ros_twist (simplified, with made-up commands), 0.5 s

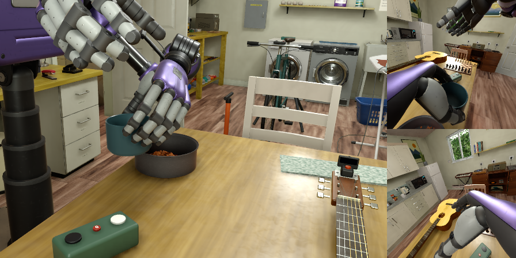R 701 -436 442, 77 11 -62, 15 -99 0, 168, tips 26 -19 216, 37 182 218, 7 183 219, -22 184 213, -49 181 180. L 545 -188 177, -47 -48 -74, -61 79 -13, 114, tips 27 -11 218, 37 -151 220, 6 -151 220, -22 -145 213, -48 -148 191. Camera 973 -1027 488, -26 91 -32, 96 29 4

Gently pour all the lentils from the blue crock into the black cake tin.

right_twist: {linear: {x: 0.000, y: 0.000, z: 0.000}, angular: {x: 0.00, y: 0.00, z: 0.00}}
right_gripper: {position: 0.168}
right_thumb: {thumb_x: 0.000, thumb_y: 0.000, thumb_z: 0.000}
right_index: {index_x: 0.000, index_y: 0.000, index_z: 0.000}
right_middle: {middle_x: 0.000, middle_y: 0.000, middle_z: 0.000}
right_ring: {ring_x: 0.000, ring_y: 0.000, ring_z: 0.000}
right_little: {little_x: 0.000, little_y: 0.000, little_z: 0.000}
left_twist: {linear: {x: -0.043, y: -0.074, z: -0.154}, angular: {x: -0.03, y: 0.13, z: -0.18}}
left_gripper: {position: 0.099}
left_thumb: {thumb_x: 0.000, thumb_y: 0.000, thumb_z: 0.000}
left_index: {index_x: 0.000, index_y: 0.000, index_z: 0.000}
left_middle: {middle_x: 0.000, middle_y: 0.000, middle_z: 0.000}
left_ring: {ring_x: 0.000, ring_y: 0.000, ring_z: 0.000}
left_little: {little_x: 0.000, little_y: 0.000, little_z: 0.000}
